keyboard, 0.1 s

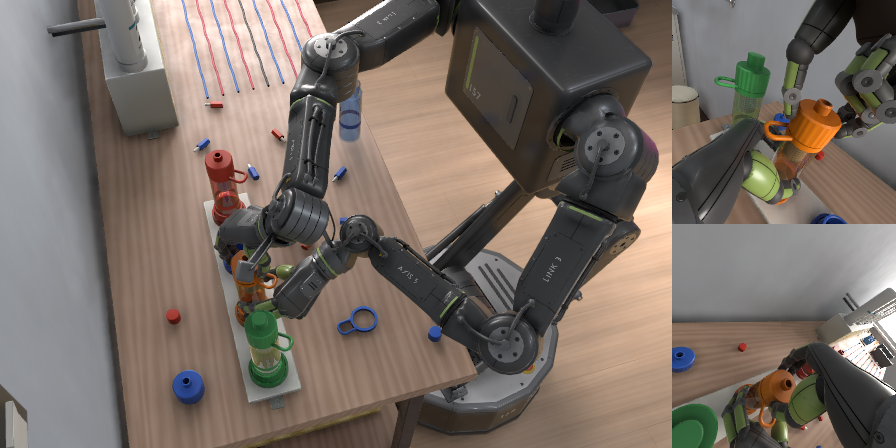R -143 943 600, -1 100 0, -83 -1 56, 41, tips 14 19 124, 23 75 125, 5 75 125, -10 42 56, -22 41 51. L -142 1042 597, -80 56 21, 25 0 97, 41, tips 15 -16 124, 24 -72 125, 6 -73 125, -10 -43 56, -22 -42 51. Base. Camera 1120, 0 81 58, 100 0 0

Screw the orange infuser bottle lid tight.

R> r1 q1 x15 thumb -1 -12 4 index 1 6 1 middle 0 6 2 ring 0 1 0 L> x15
